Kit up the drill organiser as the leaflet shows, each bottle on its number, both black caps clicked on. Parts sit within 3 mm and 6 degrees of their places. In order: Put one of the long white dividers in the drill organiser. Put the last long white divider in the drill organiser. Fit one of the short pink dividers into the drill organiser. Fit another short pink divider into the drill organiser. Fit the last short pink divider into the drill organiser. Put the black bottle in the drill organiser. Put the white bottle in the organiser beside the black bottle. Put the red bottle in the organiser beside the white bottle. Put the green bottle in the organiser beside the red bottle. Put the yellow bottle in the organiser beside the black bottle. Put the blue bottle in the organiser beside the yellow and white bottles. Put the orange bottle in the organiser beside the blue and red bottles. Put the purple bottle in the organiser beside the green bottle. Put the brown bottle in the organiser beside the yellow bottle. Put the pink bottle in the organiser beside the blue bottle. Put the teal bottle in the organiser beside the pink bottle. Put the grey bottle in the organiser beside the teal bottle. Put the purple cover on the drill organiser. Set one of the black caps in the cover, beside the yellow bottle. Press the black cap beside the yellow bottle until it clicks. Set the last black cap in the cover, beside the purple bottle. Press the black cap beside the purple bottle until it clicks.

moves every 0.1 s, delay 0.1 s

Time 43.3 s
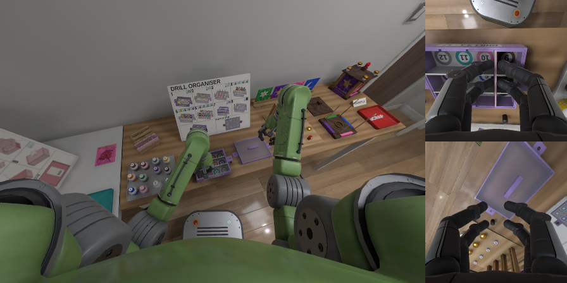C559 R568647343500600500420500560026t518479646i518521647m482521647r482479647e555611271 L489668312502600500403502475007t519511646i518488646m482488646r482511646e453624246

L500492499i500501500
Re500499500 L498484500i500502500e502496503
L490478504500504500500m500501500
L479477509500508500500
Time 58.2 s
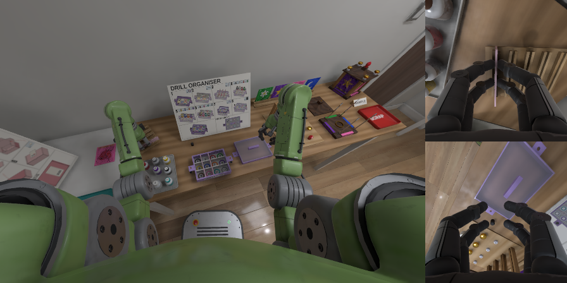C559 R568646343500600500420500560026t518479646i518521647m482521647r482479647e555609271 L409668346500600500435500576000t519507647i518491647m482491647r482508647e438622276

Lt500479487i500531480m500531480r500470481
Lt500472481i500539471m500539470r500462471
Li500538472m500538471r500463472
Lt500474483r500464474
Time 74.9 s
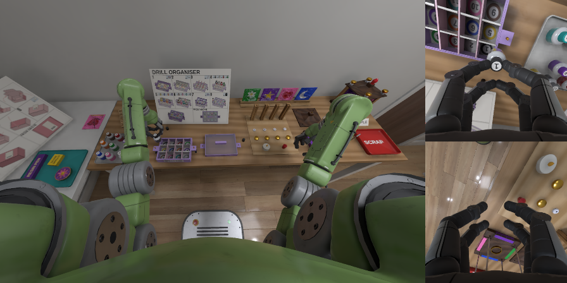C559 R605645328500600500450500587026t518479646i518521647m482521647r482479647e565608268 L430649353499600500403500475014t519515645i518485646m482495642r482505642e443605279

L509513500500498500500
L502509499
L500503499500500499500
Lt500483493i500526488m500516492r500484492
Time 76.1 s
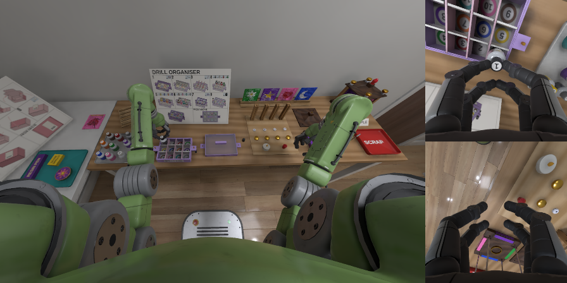C559 R605645328500600500450500587026t518479646i518521647m482521647r482479647e565608268 L434654353500600500404500473015t518516646i518485646m482495643r482506643e446608279

L499505499
L499506499
L500505499
L500505499
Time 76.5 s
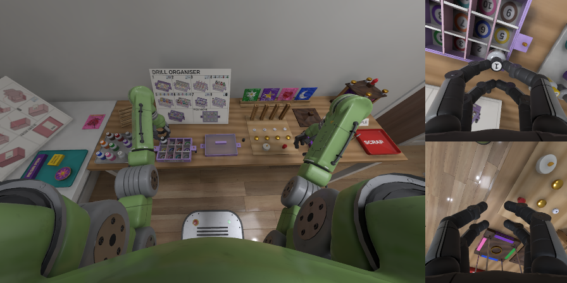C559 R605645328500600500450500587026t518479646i518521647m482521647r482479647e565608268 L434657353500600500404500473015t518516646i518485646m482495643r482506643e446609278

L500505499
L499505499
L500505499
L500504499
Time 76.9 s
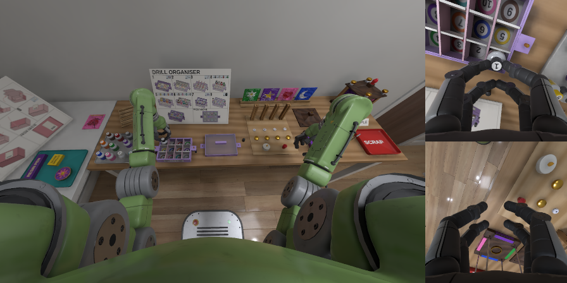C559 R605645328500600500450500587026t518479646i518521647m482521647r482479647e565608268 L434659353500600500404500473015t518516646i518485646m482495643r482506643e446610278

L500504499
L499504499
hold
hold
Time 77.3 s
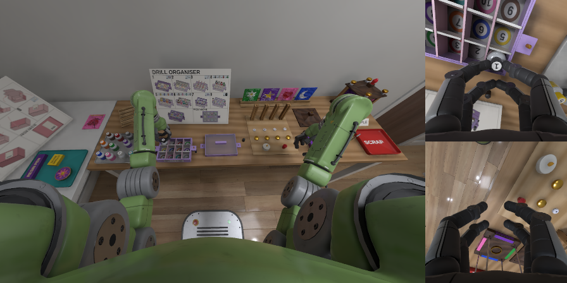C559 R605645328500600500450500587026t518479646i518521647m482521647r482479647e565608268 L434661353500600500404500473015t518516646i518485646m482495643r482506643e446611278

L500500499
hold
Lt500489496i499516494m500509496r500491496
L500499499t500496499i500506499m500503499r500497499
Lt500501500i500499500m500499500r500501500
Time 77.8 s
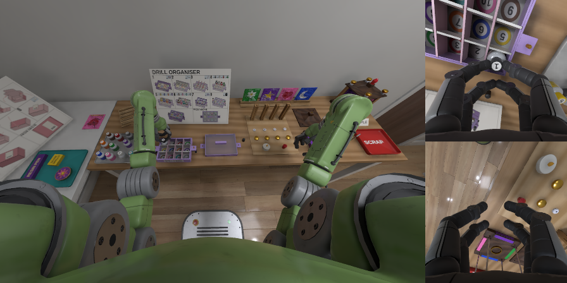C559 R605645328500600500450500587026t518479646i518521647m482521647r482479647e565608268 L434661353500600500404500473015t518516646i518485646m482495643r482506643e446611278

L500499499t500501500m500499500r500501500
Lt500502500i500499500m500498500r500502500
Lt500502500i500498500m500498500r500502500
Lt500505500i500496500m500493501r500507501
Li500496500m500489502r500510502
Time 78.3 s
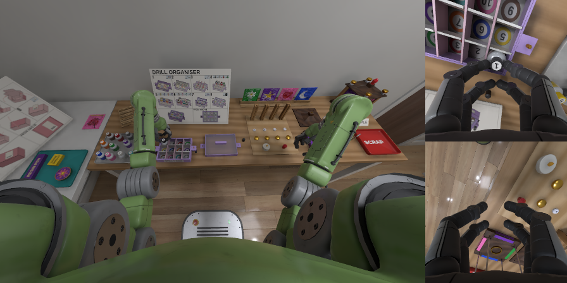C559 R605645328500600500450500587026t518479646i518521647m482521647r482479647e565608268 L434661353500600500404500473020t518519646i518482647m482492643r482508643e446611278

Lt500502500m500489502r500510502
L499497499m500492502r500508502
Re500499501 L499491499e500500502
L496486498500501500500m500497501r500503501
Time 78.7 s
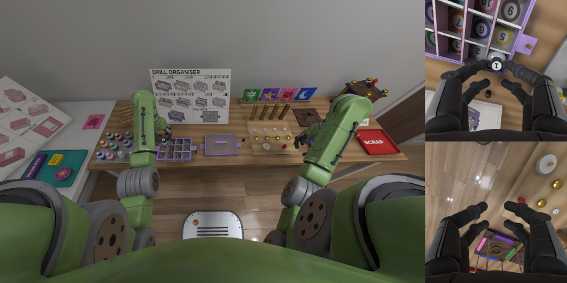C559 R605645328500600500450500587026t518479646i518521647m482521647r482479647e565608268 L434661353500600500404500473028t518522646i518479647m482481646r482518645e446611278

L485484494500504500500
L472486488500508500500
L460491483500512500500r500501500
L452496481500514501500
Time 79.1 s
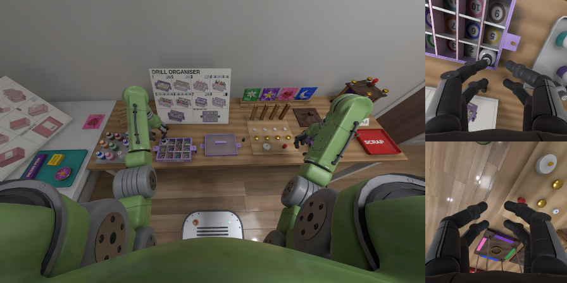C559 R605645328500600500450500587026t518479646i518521647m482521647r482479647e565608267 L428654351500600500402500479028t518522646i518478647m482478646r482521646e444609277

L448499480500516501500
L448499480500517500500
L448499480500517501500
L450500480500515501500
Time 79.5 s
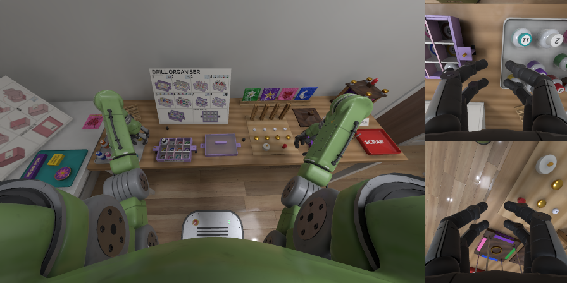C559 R605644328500600500450500587026t518479646i518521647m482521647r482479647e565608268 L407653343501600500400501502028t518522646i518478647m482478646r482522646e437611275

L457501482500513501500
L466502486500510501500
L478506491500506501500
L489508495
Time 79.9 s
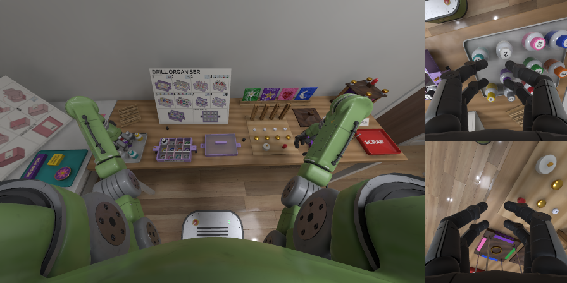C559 R605644328500600500450500587026t518479646i518521647m482521647r482479647e565608268 L388654336501600501402500521028t518522646i518478647m482478646r482522646e430613274

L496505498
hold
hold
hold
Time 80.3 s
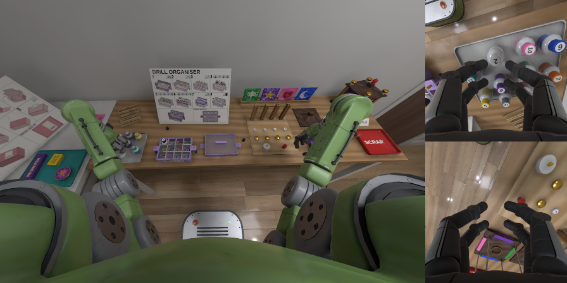C559 R605644328500600500450500587026t518479646i518521647m482521647r482479647e565608268 L385657335500600500403500523028t518522646i518478647m482478646r482522646e429614274

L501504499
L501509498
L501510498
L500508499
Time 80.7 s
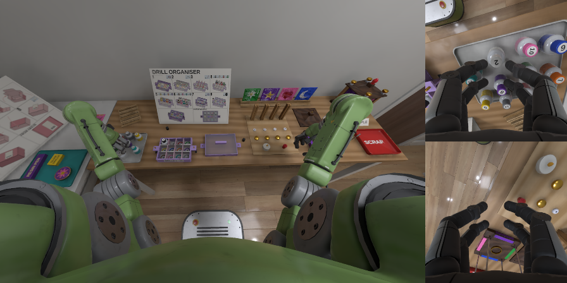C559 R605644328500600500450500587026t518479646i518521647m482521647r482479647e565608268 L385659335500600500403500523028t518522646i518478647m482478646r482522646e429616274

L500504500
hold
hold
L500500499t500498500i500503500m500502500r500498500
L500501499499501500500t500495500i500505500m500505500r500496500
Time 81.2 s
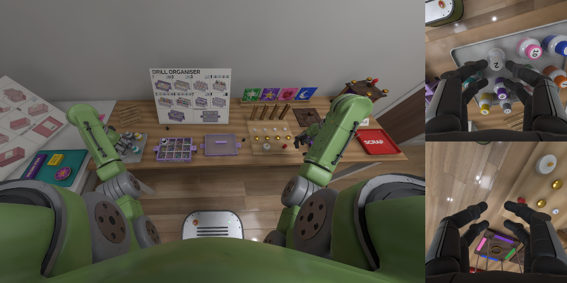C559 R605644328500600500450500587026t518479646i518521647m482521647r482479647e565608268 L385661335500600500403500523028t518522646i518478647m482478646r482522646e429617273

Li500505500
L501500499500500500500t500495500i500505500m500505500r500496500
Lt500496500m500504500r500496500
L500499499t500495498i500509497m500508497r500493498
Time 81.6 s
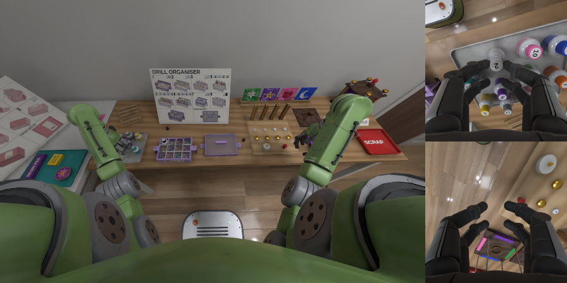C559 R605644328500600500450500587026t518479646i518521647m482521647r482479647e565608268 L385661334500600500403500524019t518517647i518483647m482483646r482518646e429617274

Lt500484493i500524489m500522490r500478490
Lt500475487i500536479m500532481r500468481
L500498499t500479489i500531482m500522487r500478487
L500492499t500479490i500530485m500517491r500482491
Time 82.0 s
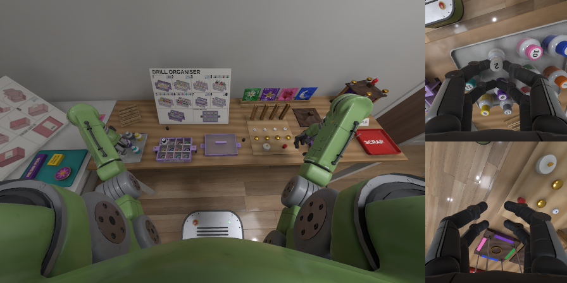C559 R605644328500600500450500587026t518479646i518521647m482521647r482479647e565608268 L385661335500600500403500524015t518515646i518485646m482495642r482506642e429617274

L501484499500501500500t501480491i500528486m500516492r500484492
L501473498500503500500
L503466498500505500500t500481492i500528487m500515493r500485493
L515468500500508500500t500482492i500527487m500514493r500486493
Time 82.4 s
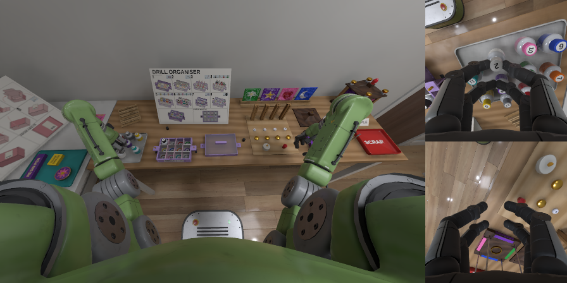C559 R605644328500600500450500587026t518479646i518521647m482521647r482479647e565608268 L386655334500600500403500526014t519515646i518485646m482495642r482506642e429613274

L530475503500510500500t500483493i500525489m500513494r500487494
L544486508500511500500t500484493i500524489m500511494r500489494
L553494514500511500500t500485494i500522490m500509495r500490495
L556499516499512499500t500486494i500521491m500508496r500491496
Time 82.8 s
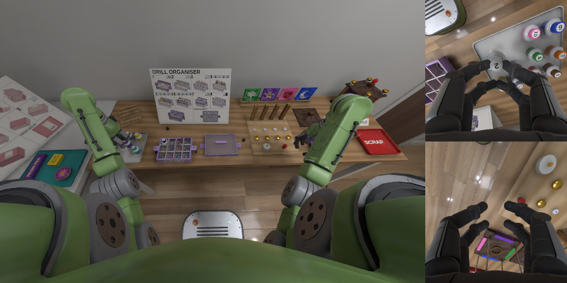C559 R605644328500600500450500587026t518479646i518521647m482521647r482479647e565608268 L397644336499600500408499539015t518515646i518485646m482495642r482506643e434607273

L556499516499512499500t500487495i500520492m500507497r500492497
L556500516500512499500i500519492r500493497
L556500516500511499500m500507497
L556500516500511499500t500488495i500518493m500506497r500493497
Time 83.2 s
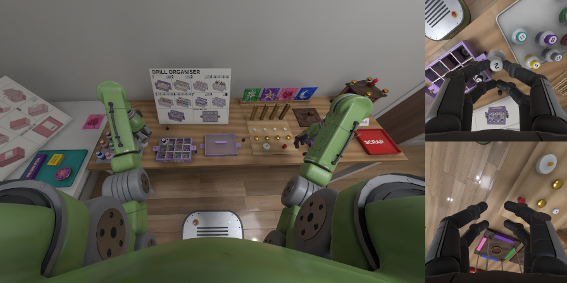C559 R605645328500600500450500587026t518479646i518521647m482521647r482479647e565608268 L421644343499600499416499554015t518516646i518485646m482495643r482507643e442606273

L554502515501511499500i500517493r500494497
L546509513501509499500t500489496m500505498r500495498
L535514510500507499500
L520517506500504499500i500516494
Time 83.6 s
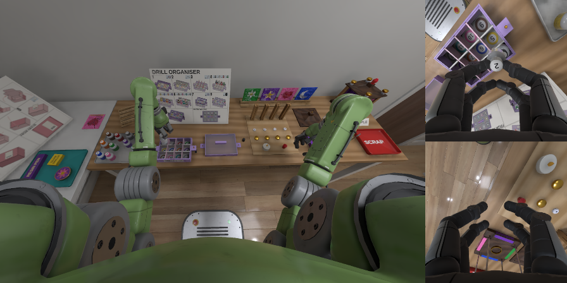C559 R605645328500600500450500587026t518479646i518521647m482521647r482479647e565608268 L444646350499600500425500567015t518516646i518485646m482495643r482507643e449606277

L507517502
L501511499501501500500t500489496i500515494m500504498r500496498
hold
Lt500490496m500503498
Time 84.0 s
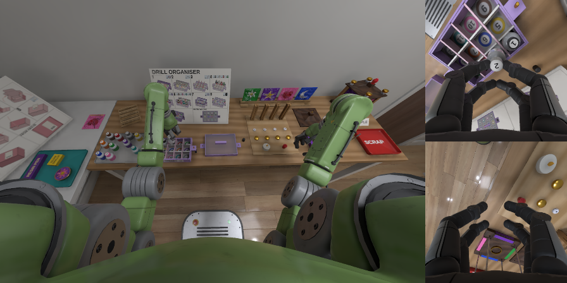C559 R605645328500600500450500587026t518479646i518521647m482521647r482479647e565608267 L449652352499600500428500570015t518516646i518485647m482495643r482507643e451610278

Li501514495m500503499r500497499
hold
L498500500
L498501500m500504498r500496498
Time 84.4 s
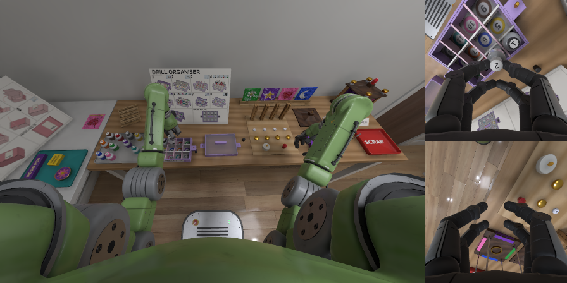C559 R605645328500600500450500587026t518479646i518521647m482521647r482479647e565608268 L449653352499600500428500570016t518516646i518484647m482494643r482507643e451610278

L499503500m500503498r500497498
L500504499
L500505499
L500505499
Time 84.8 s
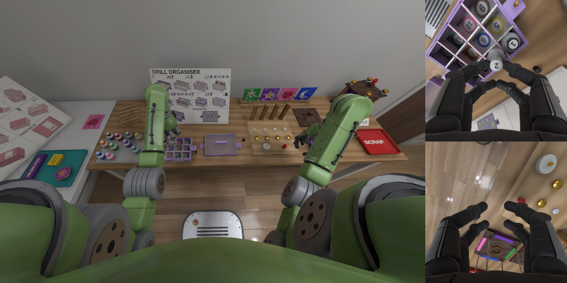C559 R605645328500600500450500587026t518479646i518521647m482521647r482479647e565608267 L449654352499600500428499570016t518516646i518484647m482494643r482507643e451611278

L499505499t500489496i501516494m500505498r500495498
L499505499t500488495i501517493m500506498r500494498
L499505499i501517493
L500505499
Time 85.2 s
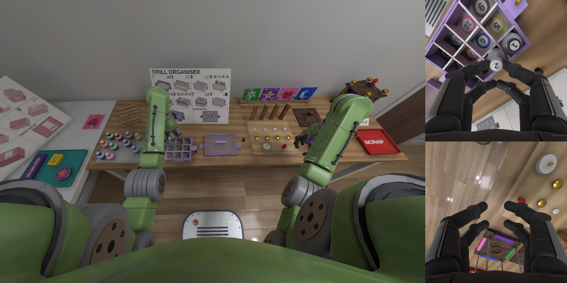C559 R605645328500600500450500587026t518479646i518521647m482521647r482479647e565608267 L449657352499600500428500570015t518516646i518484647m482495643r482507643e451612277

L500505499t500489496i501516494m500505498r500495498
L500505499i501515494m500504498r500496498
L500505499t500490496i501515494m500503498
L499505499i501514495m500503499r500497499
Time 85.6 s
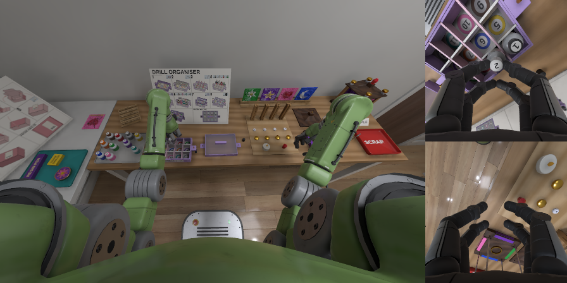C559 R605645328500600500450500587026t518479646i518521647m482521647r482479647e565608267 L449659352499600500428500570015t518516646i518484647m482495643r482507643e451614277

L499504499t500491497i501514495m500502499
L499503499i501514495
L500502499i501514495
Li501513495r500498499
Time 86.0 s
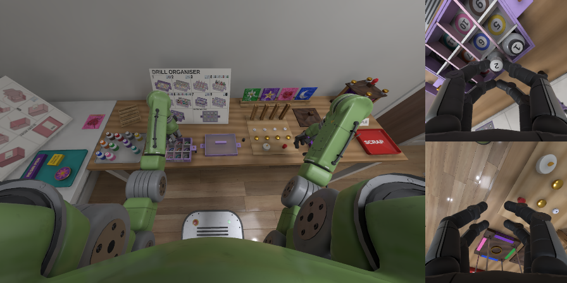C559 R605645328500600500450500587026t518479646i518521647m482521647r482479647e565608267 L449661352499600500428499570016t518516647i518484647m482494643r482507643e451615277

Li501512495m500502499
Lt500492497i501512496r500499500
Lt500494498i501509497m500501500
Lt500498499i500503499r500499500
L500499499t500501500i500499500m500499500r500500499
Lt500501500i500499500m500499500r500501500
Lt500502500i500498500m500498500r500502500
L499499499t500502500i500498500m500497500r500503500
Lt500505500i500495500m500492501r500508501
Lt500503500i500496500m500489502r500509502
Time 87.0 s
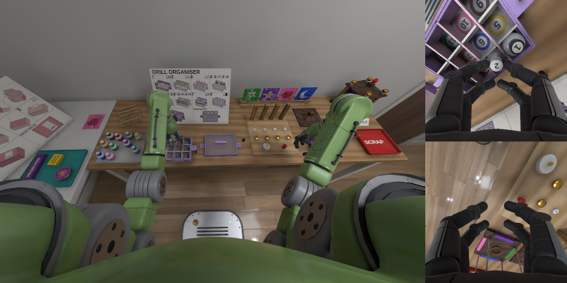C559 R605645328500600500450500587026t518479646i518521647m482521647r482479647e565608267 L449661352499600500428500570022t518519647i518481647m482491644r482510644e451615277

Lm500490502r500509502
Lm500493502r500507502
L500493499m500496501
L499485499m500497501
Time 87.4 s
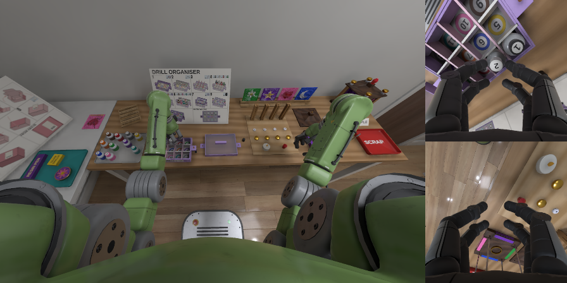C559 R605645328500600500450500587026t518479646i518521647m482521647r482479647e565608268 L449661352499600500428500570028t518522647i518478647m482480646r482520646e451615277

L488481500501503499500
L472481501503506497500
L455486503504508495500r500501500
L443493504505510493500
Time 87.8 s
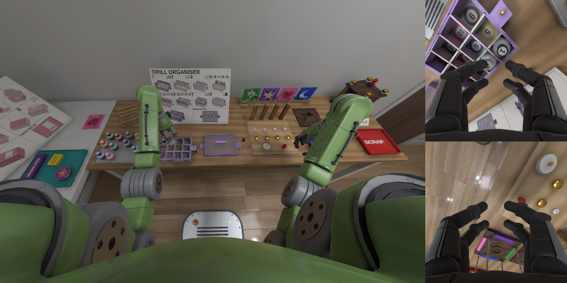C559 R605645328500600500450500587026t518479646i518521647m482521647r482479647e565608268 L441653353502600503433499574028t518522647i518478647m482478647r482521646e448612277

L437498504506512492500
L435499504506513492500
L435499504506513492500
L435499504506513492500
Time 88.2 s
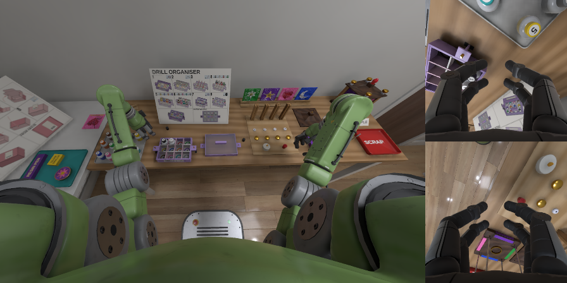C559 R605644328500600500450500587026t518479646i518521647m482521647r482479647e565608268 L415652355516598509447501585028t518522647i518478647m482478647r482522646e436612281

L436500504505512492500
L436500505505512492500
L442500505504511493500
L449501504503509494500
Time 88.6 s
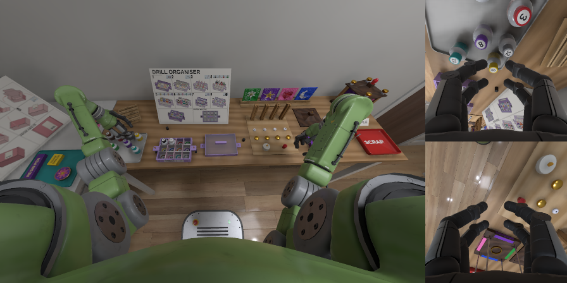C559 R605644328500600500450500587026t518479646i518521647m482521647r482479647e565608267 L388652358531594511464501593028t518522647i518478647m482478647r482522646e417606289

L463504502502506497500
L478507501502503499500
L492507500501501500500
L499502500
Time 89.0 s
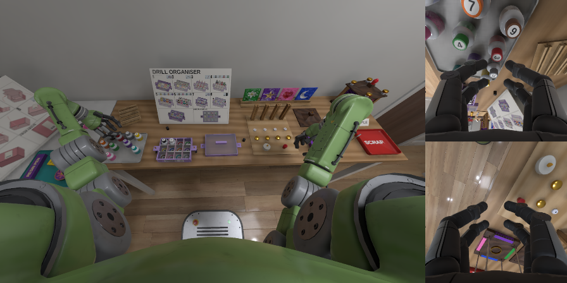C559 R605644328500600500450500587026t518479646i518521647m482521647r482479647e566608267 L374655358538592511472501596028t518522647i518478647m482478647r482522646e404598295

hold
hold
hold
hold
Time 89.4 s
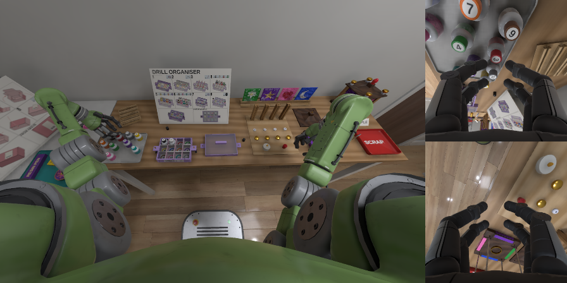C559 R605644328500600500450500587026t518479646i518521647m482521647r482479647e565608267 L374655359537592511472500596028t518522647i518478647m482478647r482522646e403599295

hold
L502499499
hold
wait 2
L501504499
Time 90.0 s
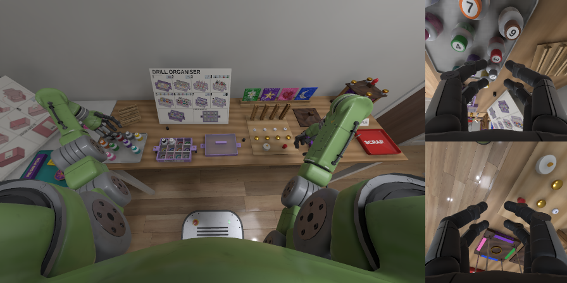C559 R605644328500600500450500587026t518479646i518521647m482521647r482479647e565608267 L374655359537592511472500596028t518522647i518478647m482478647r482522646e403599295

L501509499
L501509499
L501506499
L501504499
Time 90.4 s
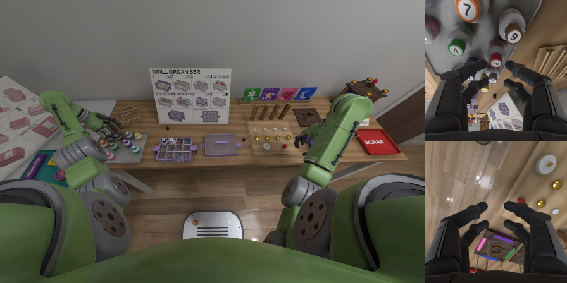C559 R605644328500600500450500587026t518479646i518521647m482521647r482479647e565608267 L374658359537592511472500596028t518522647i518478647m482478647r482522646e403600295

hold
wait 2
Lt500497500i500504500m500503500r500498500
L501500498t500494500i500506500m500505500r500496500
Lr500496500
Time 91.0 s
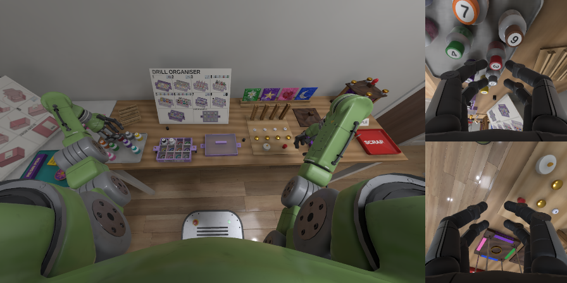C559 R605644328500600500450500587026t518479646i518521647m482521647r482479647e565608267 L374659359537592511472500596027t518521647i518478647m482479647r482522646e403601295

Lt500495500i500505500m500505500r500496500
Lt500499499i500501499r500496500
Lt500494497i500510496m500507497r500493497
Lt500484493i500524489m500520490r500480491
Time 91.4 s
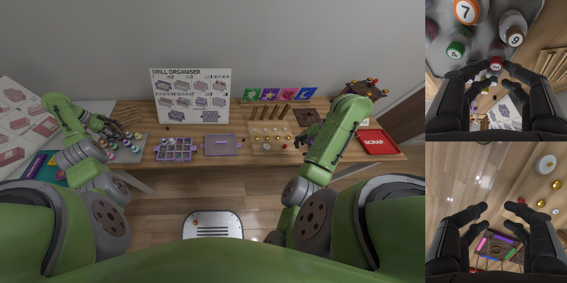C559 R605644328500600500450500587026t518479646i518521647m482521647r482479647e565608267 L374660359537592511472500596018t518517647i518482647m482484647r482517646e403601295

Lt500476488i500534482m500530483r500471484
L501497499t500476488i500534482
L501491499t500477489i500532483m500519490r500481490
L502483499t500479491i500530485m500516492r500483492
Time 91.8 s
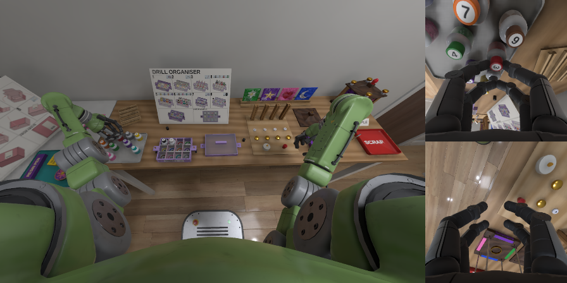C559 R605644328500600500450500587026t518479646i518521647m482521647r482479647e565608267 L374659359537592511472500596014t518515646i518485646m482496641r482506642e403601295

L506472498t500480491i500529486m500515493r500485493
L514464496t500481492i500527487m500514493r500486493
L530466493t500483492i500525488m500511494r500488494
L545473491t500485494i500522491m500509496r500491496
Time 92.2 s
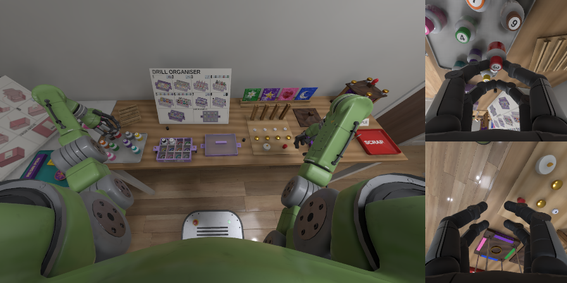C559 R605644328500600500450500587026t518479646i518521647m482521647r482479647e566608267 L377649358537592511472500596014t518515646i518484646m482496642r482506642e405597294

L556485489t500486495i500520492m500507497r500493497
L560495488500501499500t500487495i500519492m500506497r500494497
L562500488t500488495i500518493m500505498r500495498
L561501488t500490496i500516494m500503499r500497499
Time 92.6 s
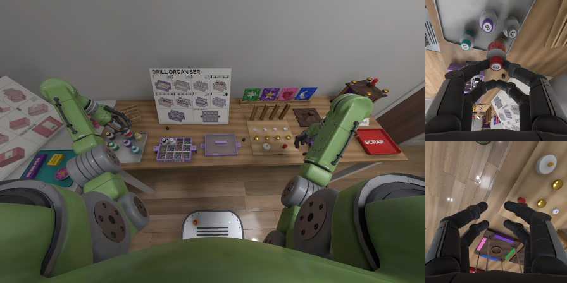C559 R605644328500600500450500587026t518479646i518521647m482521647r482479647e565608267 L398642354536593512472499596015t518515647i518484646m482495643r482507643e420599286

L561501488t500491496i500514495m500501499r500499499
L561502488t500491497i500513496m500500499
L561502488t500492497i500512496m500499500r500501500
L561501489t500491497i500513495m500501500r500499500
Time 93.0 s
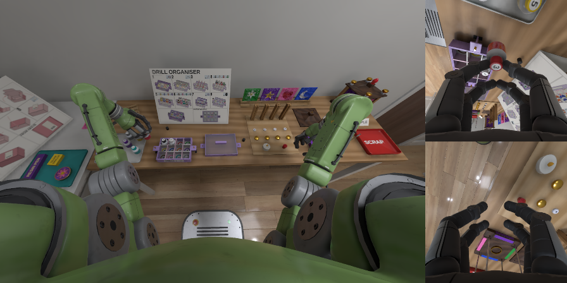C559 R605644328500600500450500587026t518479646i518521647m482521647r482479647e565608268 L424642350536593512472499596016t518515647i518484647m482494643r482508643e435604276

L561501491t500490496i500514494m500503499r500498499
L559503494i500515494r500497499
L548508503i500514495
L536512511m500502499
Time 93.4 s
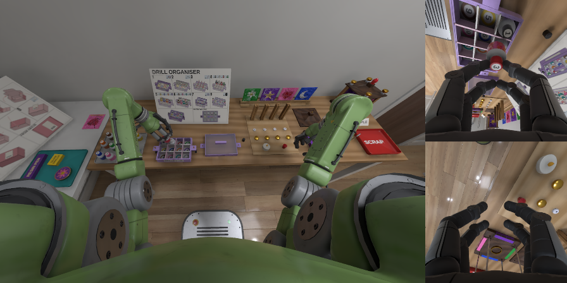C559 R605645328500600500450500587026t518479646i518521647m482521647r482479647e565608268 L449643347536593511472499596015t518516647i518484647m482494643r482508643e445607268

L520516510r500498499
L507518504
L501511500
L499503498
